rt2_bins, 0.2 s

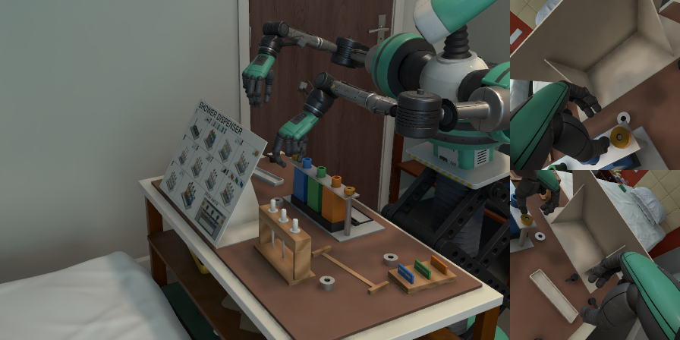R 421 -390 1055, 0 0 -100, 86 50 0, 37, tips 15 21 124, 24 73 125, 6 73 125, -10 40 67, -21 39 60. L 463 -143 965, 0 0 -100, -100 -1 0, 38, tips 15 -21 124, 24 -74 125, 6 -74 125, -10 -40 66, -21 -39 59. Base. Camera 1271 1227 1627, -42 -82 -40, -89 46 -1

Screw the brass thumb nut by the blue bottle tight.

0 128 128 128 128 128 128 158 128 128 128 128 128 128 128 128 128 128 128 128 128 128 128 113 124 128 128 128 128 151 128 130 128 128 128 128 128 128 128 128 128 128 128 128 128 128 128 128
